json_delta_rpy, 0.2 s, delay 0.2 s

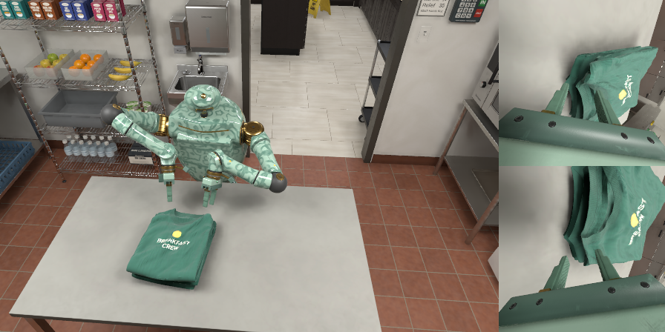R 460 -97 117, 53 9 -84, 76 38 52, 49. L 461 89 112, 55 -11 -83, 79 -26 56, 49. Base. Camera 1504 451 1297, -74 -12 -66, -16 99 0

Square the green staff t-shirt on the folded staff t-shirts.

{"right": {"position": {"x": 0.1, "y": -11.3, "z": 14.6}, "rotation": {"roll": -4.3, "pitch": 1.5, "yaw": 5.2}, "grip": 0.54}, "left": {"position": {"x": 0.7, "y": 4.7, "z": 16.8}, "rotation": {"roll": 1.5, "pitch": 2.0, "yaw": 2.4}, "grip": 0.53}}
